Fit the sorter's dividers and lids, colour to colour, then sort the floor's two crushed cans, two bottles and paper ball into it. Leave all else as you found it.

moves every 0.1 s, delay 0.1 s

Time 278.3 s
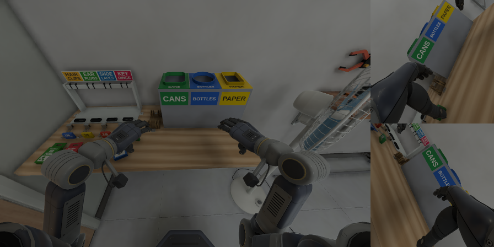C542 R546594332500582557443453567096t515482620i521610622m504611623r487611619l472609599e557634261 L456594332500582558442547433092t515506624i521399625m504399625r487399622l472399604e414628252 E500542

done
